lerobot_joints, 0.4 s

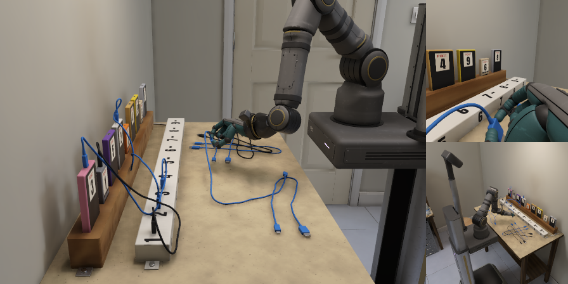R joints -20 41 18 122 77 -73 29, 491 106 894, 76 2 -65, 22 -95 22, 5, tips 15 26 90, 15 51 92, 5 38 52. Torso joints 564. Base. Camera 524 1111 1243, -4 -94 -33, -100 4 1
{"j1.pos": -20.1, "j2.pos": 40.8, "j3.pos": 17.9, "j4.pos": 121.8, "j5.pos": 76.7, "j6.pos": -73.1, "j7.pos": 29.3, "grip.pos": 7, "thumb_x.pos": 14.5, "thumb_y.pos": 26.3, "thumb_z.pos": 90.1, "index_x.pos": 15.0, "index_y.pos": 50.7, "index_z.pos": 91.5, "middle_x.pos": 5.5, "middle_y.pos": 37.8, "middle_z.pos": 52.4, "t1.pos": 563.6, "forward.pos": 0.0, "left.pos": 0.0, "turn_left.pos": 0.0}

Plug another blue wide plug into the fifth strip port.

{"j1.pos": -19.8, "j2.pos": 52.2, "j3.pos": 14.1, "j4.pos": 109.8, "j5.pos": 70.2, "j6.pos": -78.0, "j7.pos": 55.9, "grip.pos": 0, "thumb_x.pos": 15.6, "thumb_y.pos": 37.4, "thumb_z.pos": 85.0, "index_x.pos": 17.0, "index_y.pos": 39.6, "index_z.pos": 85.5, "middle_x.pos": 5.5, "middle_y.pos": 37.8, "middle_z.pos": 52.3, "t1.pos": 563.6, "forward.pos": 0.0, "left.pos": -0.1, "turn_left.pos": 0.0}
